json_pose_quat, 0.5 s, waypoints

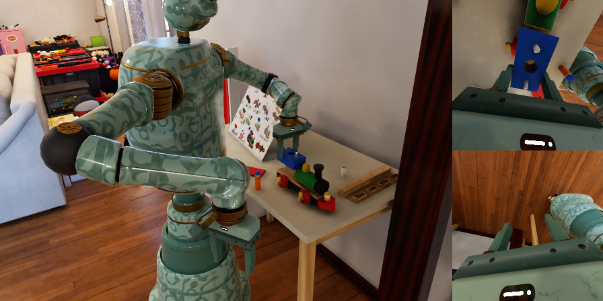R 320 -467 181, 0 0 -100, -96 26 0, 68. L 349 193 128, 0 0 -100, -71 -70 0, 56. Base. Camera 500 -999 711, -29 86 -43, 96 29 -6
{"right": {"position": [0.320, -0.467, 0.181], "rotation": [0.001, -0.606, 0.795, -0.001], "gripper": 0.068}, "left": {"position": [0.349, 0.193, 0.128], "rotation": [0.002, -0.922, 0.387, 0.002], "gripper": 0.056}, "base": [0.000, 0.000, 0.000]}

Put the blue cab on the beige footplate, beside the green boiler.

{"right": {"rotation": [0.000, -0.601, 0.799, -0.003]}, "left": {"position": [0.349, 0.193, 0.086], "rotation": [0.007, -0.921, 0.390, 0.003], "gripper": 0.046}}
